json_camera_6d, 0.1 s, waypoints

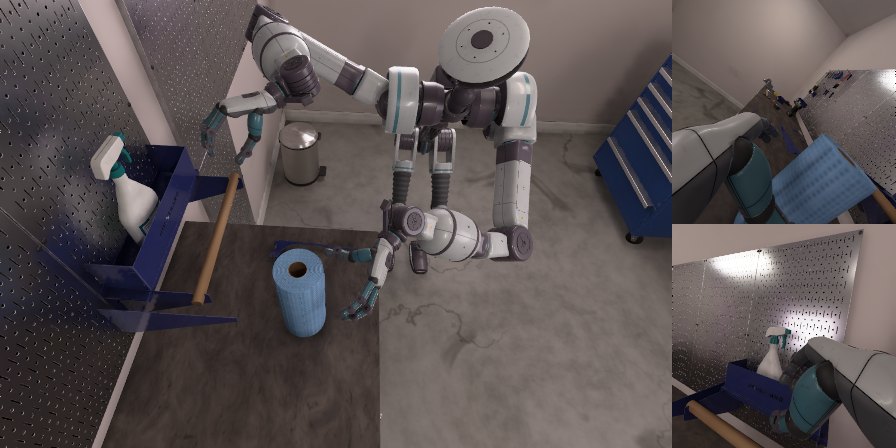R -259 -169 892, -38 88 28, -84 -21 -50, 44, tips 22 26 153, 30 91 154, 6 91 155. L -4 145 936, -94 34 7, -23 -78 58, 119, tips 21 30 142, 30 -146 143, 6 -146 144. Camera 1033, 1 -59 -81
{"right": {"position": [-0.259, -0.169, 0.892], "rotation": [0.383, 0.424, -0.821, -0.842, -0.206, -0.499], "gripper": 0.044, "thumb": [0.022, 0.026, 0.153], "index": [0.030, 0.091, 0.154], "middle": [0.006, 0.091, 0.155]}, "left": {"position": [-0.004, 0.145, 0.936], "rotation": [-0.256, -0.528, -0.810, -0.235, -0.779, 0.582], "gripper": 0.119, "thumb": [0.021, 0.030, 0.142], "index": [0.030, -0.146, 0.143], "middle": [0.006, -0.146, 0.144]}}

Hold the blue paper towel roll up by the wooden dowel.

{"right": {"position": [-0.261, -0.145, 0.903], "rotation": [0.299, 0.528, -0.795, -0.852, -0.227, -0.471], "gripper": 0.045, "thumb": [0.022, 0.026, 0.153], "index": [0.030, 0.091, 0.154], "middle": [0.006, 0.091, 0.154]}, "left": {"position": [-0.003, 0.144, 0.936], "rotation": [-0.252, -0.528, -0.811, -0.231, -0.781, 0.580], "gripper": 0.119, "thumb": [0.021, 0.030, 0.143], "index": [0.030, -0.146, 0.143], "middle": [0.006, -0.147, 0.143]}}
